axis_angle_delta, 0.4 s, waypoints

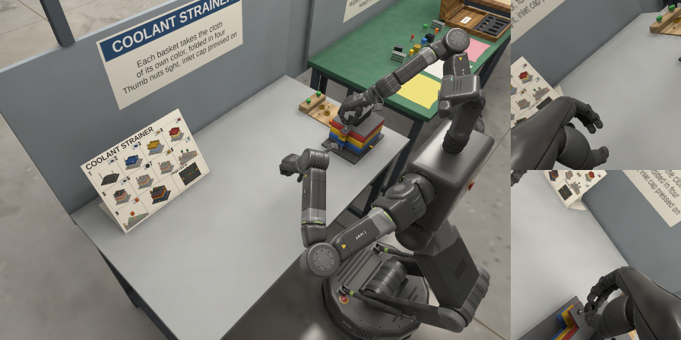R 410 -77 193, 3 -4 -100, 90 43 1, 13, tips 15 33 125, 24 61 125, 6 61 125, -10 43 56, -22 42 51. L 397 281 163, -1 -9 -100, -99 17 0, 28, tips 15 -25 124, 24 -68 125, 6 -69 125, -10 -40 66, -22 -39 59. Base. Camera -93 1021 1188, 45 -48 -75, -73 -68 0

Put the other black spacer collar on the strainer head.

right position: 0.0 0.0 -1.1; gripper: 0.0; thumb: 0.0 1.4 -0.5; index: -0.1 -0.6 -0.3; middle: 0.1 -0.7 -0.3; ring: 0.0 0.0 0.0; little: 0.1 -0.1 0.0
left position: 0.0 0.0 0.0; rotation: 1.00 -0.06 0.07 0.1; gripper: 2.9; thumb: 0.0 0.1 0.0; index: 0.0 0.1 0.0; middle: 0.0 0.1 0.0; ring: 0.0 0.0 0.0; little: 0.1 0.0 -0.1
base: 0.0 -0.1 0.0
